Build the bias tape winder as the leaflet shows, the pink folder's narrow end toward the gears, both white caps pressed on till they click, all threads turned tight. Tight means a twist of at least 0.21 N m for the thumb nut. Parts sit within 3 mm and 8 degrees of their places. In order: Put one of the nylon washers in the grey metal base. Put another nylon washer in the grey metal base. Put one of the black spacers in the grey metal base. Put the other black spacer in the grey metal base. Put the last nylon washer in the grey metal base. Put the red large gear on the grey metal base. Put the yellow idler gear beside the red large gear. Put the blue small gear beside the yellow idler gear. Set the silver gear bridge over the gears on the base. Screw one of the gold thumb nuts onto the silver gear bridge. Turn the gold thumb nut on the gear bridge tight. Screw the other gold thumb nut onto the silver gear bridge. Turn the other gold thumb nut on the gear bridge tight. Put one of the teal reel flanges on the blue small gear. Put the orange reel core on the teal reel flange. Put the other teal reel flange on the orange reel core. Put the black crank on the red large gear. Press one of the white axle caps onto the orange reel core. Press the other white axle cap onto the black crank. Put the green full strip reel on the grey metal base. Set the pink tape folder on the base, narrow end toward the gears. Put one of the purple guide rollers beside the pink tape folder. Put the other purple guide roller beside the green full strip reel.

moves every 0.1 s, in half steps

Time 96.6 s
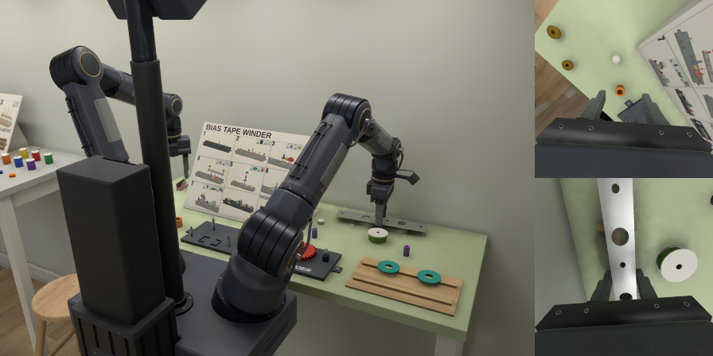C522 R580661563500600500459500409040e541565506 L423632582500600500596500528061e385538522

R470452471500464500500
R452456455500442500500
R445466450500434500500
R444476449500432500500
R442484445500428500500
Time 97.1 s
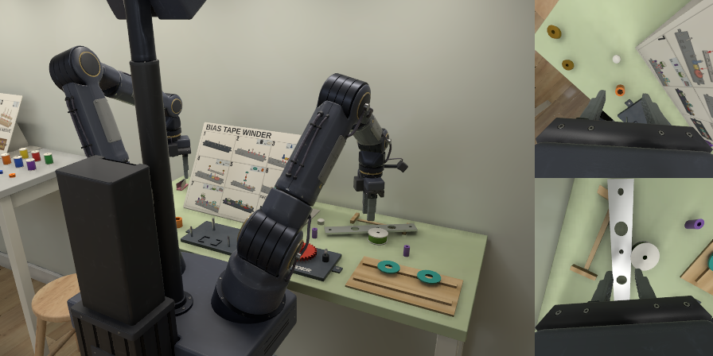C522 R567652551501600501514501401030e537552492 L423631582500600500596500528061e386538522

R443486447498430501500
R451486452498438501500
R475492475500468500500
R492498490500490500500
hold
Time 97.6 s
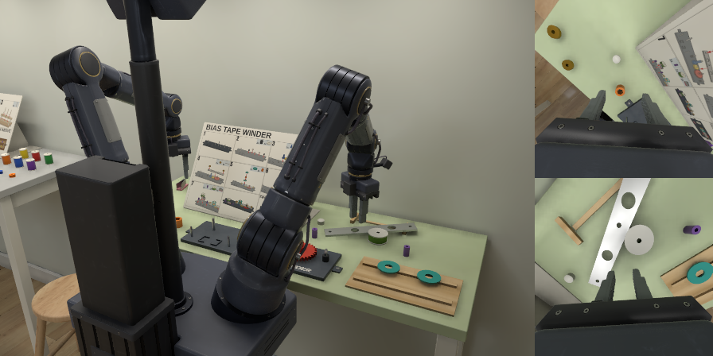C522 R559650543500600501548501413030e535547482 L423632582500600500596500528061e386538522

hold
R511502496500476500540
R525506495500452500500
R532510496500442500500
R534510495500438500500
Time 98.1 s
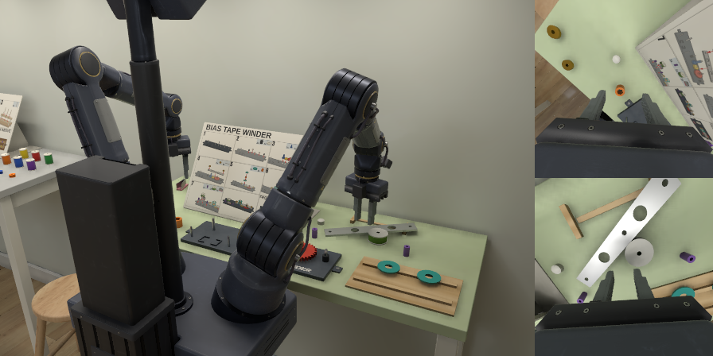C522 R564652543500600501576500435041e539549482 L423631582500600500596500528061e386538522

R536510494500436500500
R536510494500436500500
R534508495499440498500
R529508495499448498500
R516504496500468500500
